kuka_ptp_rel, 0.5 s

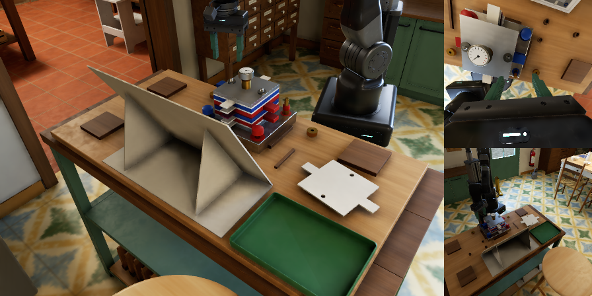R joints 43 20 81 0 79 -46, 341 -353 209, 0 0 -100, 4 -100 1, 60. Torso joints 328. Base. Camera 1228 34 645, -71 -34 -62, -39 92 -6

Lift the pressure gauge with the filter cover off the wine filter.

PTP_REL {A1 -10.57, A2 -2.03, A3 1.29, A4 -0.09, A5 0.96, A6 28.16}
GRIP(47.0)
